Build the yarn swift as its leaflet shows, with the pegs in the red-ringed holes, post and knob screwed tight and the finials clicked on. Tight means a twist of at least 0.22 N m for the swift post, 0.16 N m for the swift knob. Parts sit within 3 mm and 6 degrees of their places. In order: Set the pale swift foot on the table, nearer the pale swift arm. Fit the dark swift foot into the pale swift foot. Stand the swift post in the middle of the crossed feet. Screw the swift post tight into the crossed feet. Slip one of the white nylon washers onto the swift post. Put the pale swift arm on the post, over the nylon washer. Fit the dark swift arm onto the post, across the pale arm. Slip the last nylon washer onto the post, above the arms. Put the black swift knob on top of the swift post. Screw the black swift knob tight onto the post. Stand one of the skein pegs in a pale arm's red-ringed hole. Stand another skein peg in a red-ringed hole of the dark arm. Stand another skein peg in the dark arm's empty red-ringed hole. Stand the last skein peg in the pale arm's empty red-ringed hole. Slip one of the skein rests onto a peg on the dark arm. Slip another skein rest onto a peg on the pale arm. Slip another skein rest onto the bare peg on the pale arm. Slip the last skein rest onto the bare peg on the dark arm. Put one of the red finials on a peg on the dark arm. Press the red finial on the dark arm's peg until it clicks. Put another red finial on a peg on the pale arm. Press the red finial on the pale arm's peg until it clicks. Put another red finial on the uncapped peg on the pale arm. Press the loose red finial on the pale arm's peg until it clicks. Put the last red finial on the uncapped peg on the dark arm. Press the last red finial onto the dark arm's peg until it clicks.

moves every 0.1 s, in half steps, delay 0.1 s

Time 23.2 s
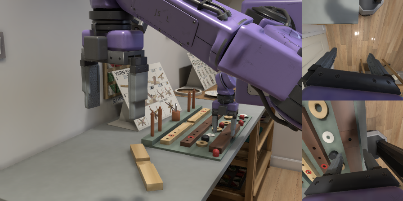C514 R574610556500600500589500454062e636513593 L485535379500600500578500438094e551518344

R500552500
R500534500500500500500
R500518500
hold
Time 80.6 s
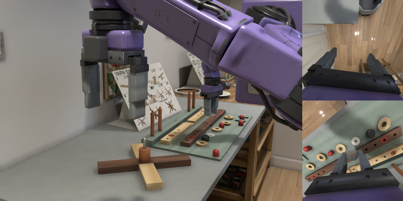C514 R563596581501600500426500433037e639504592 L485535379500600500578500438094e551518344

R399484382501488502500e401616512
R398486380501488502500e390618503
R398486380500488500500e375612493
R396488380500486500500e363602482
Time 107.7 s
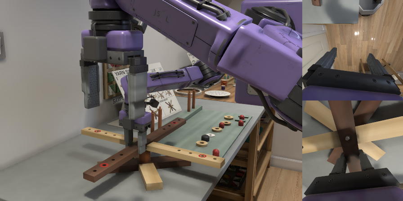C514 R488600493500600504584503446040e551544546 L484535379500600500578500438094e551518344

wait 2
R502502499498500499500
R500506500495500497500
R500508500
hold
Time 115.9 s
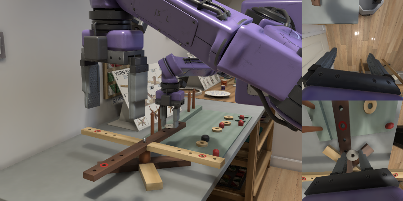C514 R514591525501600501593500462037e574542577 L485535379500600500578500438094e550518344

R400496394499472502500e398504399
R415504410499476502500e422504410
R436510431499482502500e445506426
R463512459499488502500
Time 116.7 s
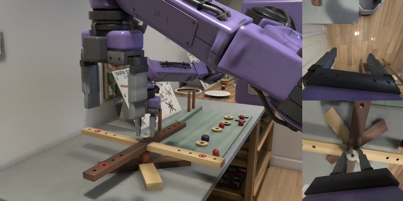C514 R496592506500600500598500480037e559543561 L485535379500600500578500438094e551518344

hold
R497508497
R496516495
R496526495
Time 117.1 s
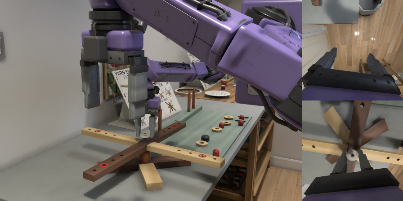C514 R495592506500600500598500480037e559544560 L485535379500600500578500438094e551518344

R499530496
R499524498
hold
R500506500500500500500
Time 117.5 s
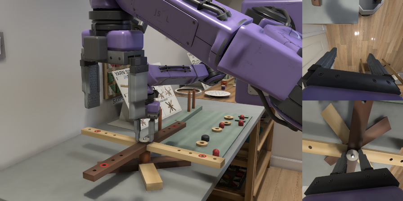C514 R495596505500600500598500480037e559545559 L485535379500600500578500438094e551518344

hold
R500500500
hold
hold
R500502500
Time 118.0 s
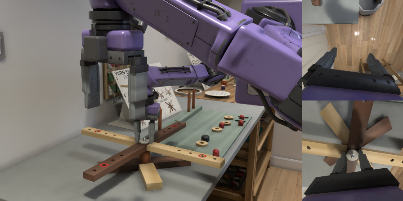C514 R495597505500600500598500480037e559545559 L485535379500600500578500438094e551518344

R500504500
hold
R500504500
hold
hold
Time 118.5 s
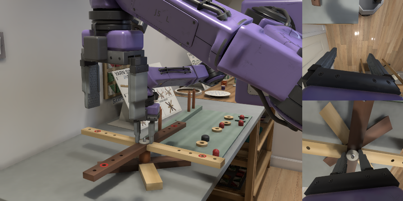C514 R495597505500600500598500480037e559545559 L485535379500600500578500438094e551518344

hold
R500500500500500500511
hold
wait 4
R503482503e499498502
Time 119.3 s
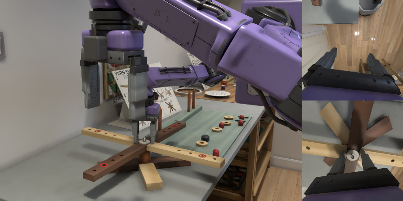C514 R495597505500600500598500480048e559545559 L485535379500600500578500438094e551518344

R509466508e501492512
R535454534500498500500e521490542
R564458561500494500500e547488574
R592472588500492500500e576492597
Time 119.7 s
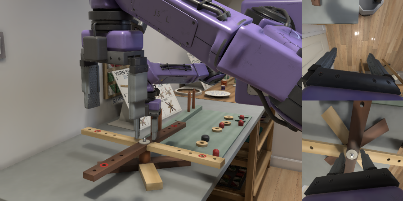C514 R497593507500600500598500480048e559544561 L484535379500600500578500438094e551518344

R607488602499490498500e601494604
R615500610499490498500e619496601
R618506611501490498500e629490594
R620510611501490498500e638484587
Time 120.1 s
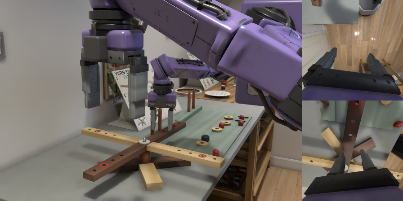C514 R514591523499600500599501485048e577543579 L485535380500600500578500438094e550518344

R620512611501490498500e646474578
R620512611501490498500e651464568
R620516611499490498500e657452558
R618526611499490498500e655440546
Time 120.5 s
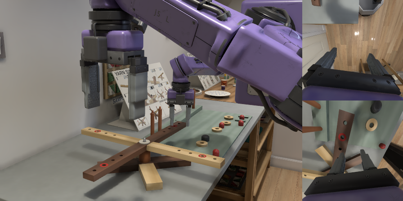C514 R532592539499600500600501490048e599539589 L485535379500600500578500438094e550518344

R617536608499490498500e652428537
R610552605501492498500e636422525
R603562597502492499500e618422513
R584560582502492499500
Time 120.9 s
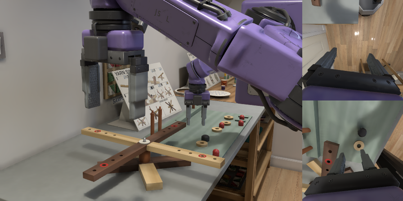C514 R546598553500600500600500494048e616531593 L485535379500600500578500438094e550518344

R565550560
R540532538
hold
hold
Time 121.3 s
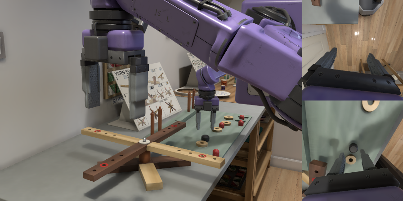C514 R557605562500600500600500497048e629522594 L485535380500600500578500438094e550518344

hold
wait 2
R501512502
R501526502
R501546502
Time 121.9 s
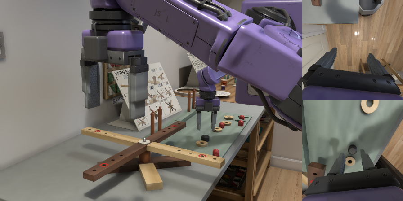C514 R557606563500600501600500497048e629522594 L485535379500600500578500438094e550518344

R501556502
R500556500
R500546500
R500530500
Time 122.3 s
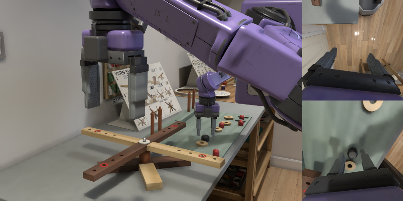C514 R557613563500600500600500497048e627525594 L485535379500600500578500438094e550518344

hold
hold
R500502500500500500460
R500500500500500500460
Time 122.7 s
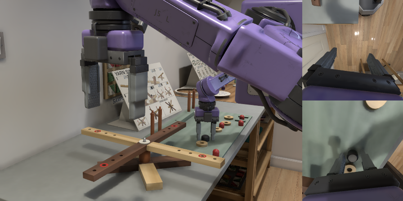C514 R557617563500600501600500497045e627527593 L485535379500600500578500438094e550518344

R500500500500500500468
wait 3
R498482499500498500500
R491462492500494500500
R468436470500482500500e484508501
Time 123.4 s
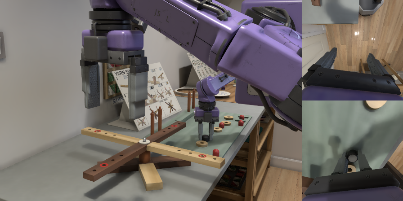C514 R557616563500600501600500498032e627526593 L485535380500600500578500438094e550518344

R444420445500468500500
R421410423499456498500
R410408414500448500500
R405418409500446500500e387560483
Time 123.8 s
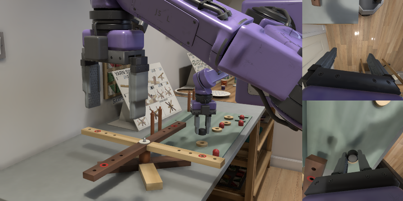C514 R551606557500600500600500510032e623529593 L485535380500600500578500438094e550518344

R402432408500444500500e376558476
R402450406500444500500e369556465
R402462406500444500500e366548456
R401472404500444500500e366540447
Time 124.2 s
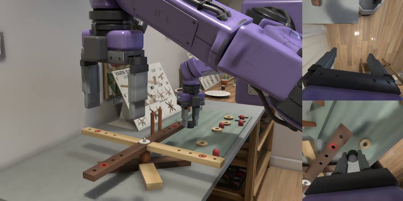C514 R534595542500600500592499540032e600539589 L485535380500600500578500438094e550518344

R401478404500444500500e372534441
R401482404501442502500e377526434
R401484404499442502500e383518428
R402484406499442502500e388512422
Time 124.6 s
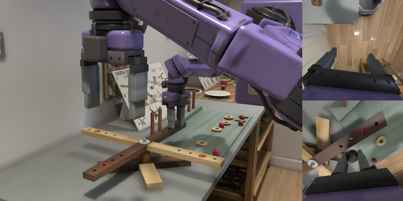C514 R520592528501600501576499565032e581544580 L485535379500600500578500438094e550518344

R402484406499444502500e394508414
R404490405499444502500e400506408
R407494408501446502500e410504405
R421502421501454502500e429502414
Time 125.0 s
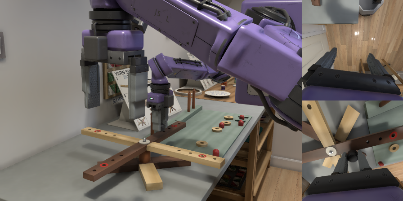C514 R507590516501600500557499582032e569545571 L485535379500600500578500438094e550518344

R439506441501466502500e451504431
R462508463499478502500
hold
hold
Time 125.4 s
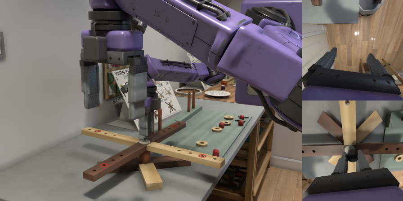C514 R496590506500600501539499592032e559545560 L484535379500600500578500438094e550518344

hold
hold
hold
R500506500
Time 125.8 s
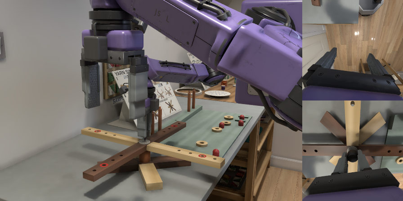C514 R495590505499600500537500593032e559545559 L485535379500600500578500438094e550518344

R500514500499500498500
R500520500
R500522500499508498500
R500518500500546500500e503506497
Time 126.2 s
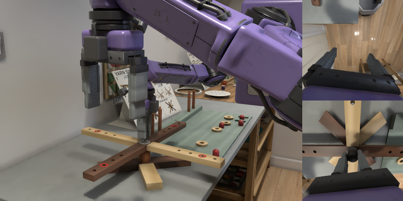C514 R495593505500600500537500593032e559546558 L485535379500600500578500438094e550518344

R500510500500592500500e502502501
R502504499500630500500e501498504
R502502499500650500500e497494505
R502502499500658500500e498492507
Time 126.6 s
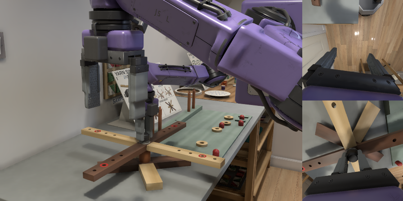C514 R495594505500600500572500569032e559546558 L485535379500600500578500438094e550518344

R502502499500662500500e498492507
R500502500500664500500e497492505
R500502500500664500500
R500502500500664500500e495490506
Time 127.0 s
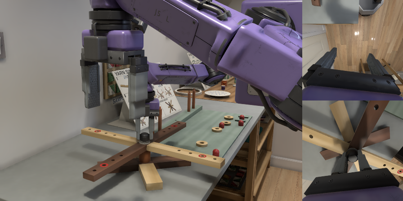C514 R495594505500600500599500483032e559545559 L485535380500600500578500438094e550518344

R500502500500664500500e497492505
R500502500500664500500
R498502501500662500500e497492505
R498502501500662500500
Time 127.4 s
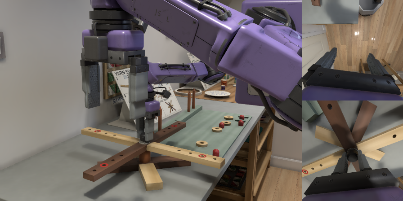C514 R495594505500600500562500422032e558543560 L485535379500600500578500438094e550518344

R498502501500662500500e497492503
R498502501500664500500e497490505
R498502501500664500500e497492503
R498502501500664500500e495488506
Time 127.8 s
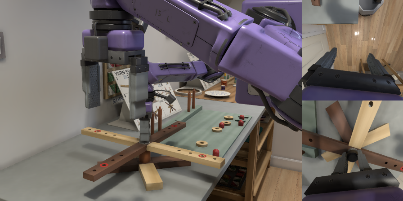C514 R495594505500600500474500403032e557541561 L485535379500600500578500438094e551518344

R498502501500656500500e495488506
R499502502500616500500
R499502502500572500500
hold
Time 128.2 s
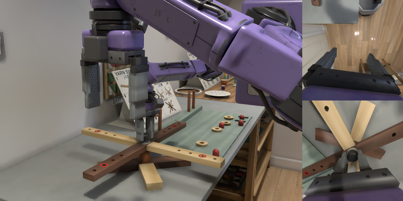C514 R495594505500600500420500441032e557539562 L485535379500600500578500438094e551518344

hold
hold
hold
hold
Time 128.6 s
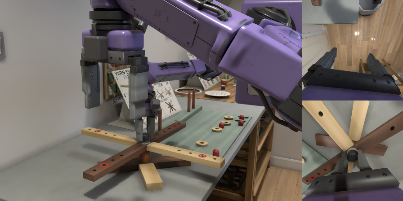C514 R495594505500600500416500445032e557539562 L485535379500600500578500438094e551518344

R499502502500498500512
R499500502500492500500
R499500502500456500500e503506497
R500498500500414500500e503508497
R500498500500378500500e505512494
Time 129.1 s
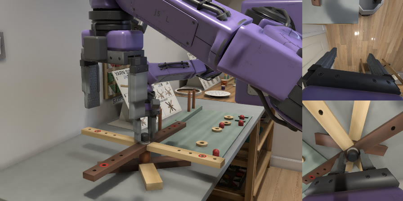C514 R495594505500600500421500438044e557540562 L484535380500600500578500438094e550518344

R502500499500360500500e505514494
R500500500500352500500e505514494
R500500500500350500500e505512494
R500500500500348500500e505512494
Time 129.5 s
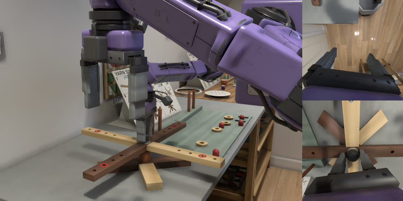C514 R495594505500600500479500402044e558542561 L485535379500600500578500438094e550518344

R500500500500348500500e505510494
R500500500500348500500e505512494
R500500500500350500500
R500500500500350500500e505510494
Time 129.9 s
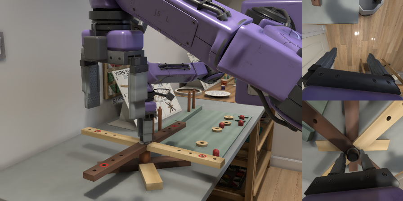C514 R495594505500600500554500416044e558543560 L485535379500600500578500438094e550518344

R500500500500350500500e505510494
R500500500500348500500e506512492
R500500500500348500500e507512494
R502500499500348500500e505510494
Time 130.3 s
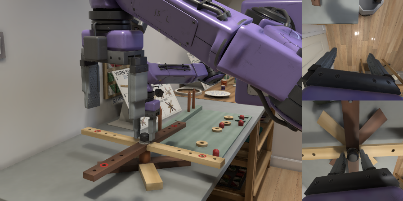C514 R495594505500600500595499468044e558544559 L485535379500600500578500438094e550518344

R500500500500348500500e505510494
R500500500500348500500e505510494
R500500500500348500500
R500500500500350500500e505510494
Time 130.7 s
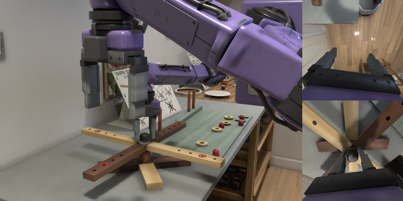C514 R495594505501600500585499552044e559546558 L485535379500600500578500438094e550518344

R500500500500350500500
R500500500500350500500e507512494
R501498502498348501500e507510496
R501500502498348501500e507512494
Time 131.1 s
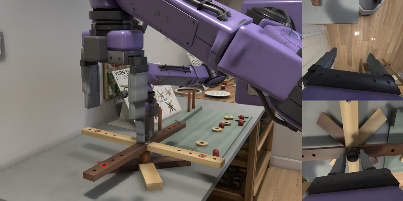C514 R495594505501600501534499594044e559547558 L485535379500600500578500438094e550518344

R500500500498348501500e505510496
R500500500500348500500e505508494
R500500500500356500500
R500500500500392500500e503506497
